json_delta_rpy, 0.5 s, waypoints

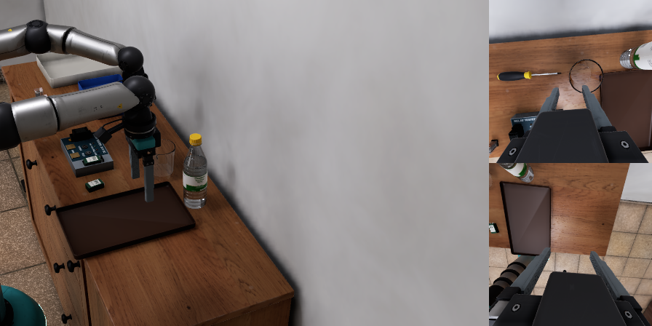R 389 -395 259, 0 0 -100, 0 -100 0, 80. L 543 3 125, 17 -5 -98, 0 -100 5, 46. Camera 19 -1542 1160, 39 72 -57, 89 -45 5

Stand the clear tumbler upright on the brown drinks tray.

{"right": {"position": {"x": 0.1, "y": 0.0, "z": 0.0}}, "left": {"position": {"x": 14.2, "y": 0.2, "z": -11.3}, "rotation": {"roll": -0.1, "pitch": 0.0, "yaw": 0.0}}}
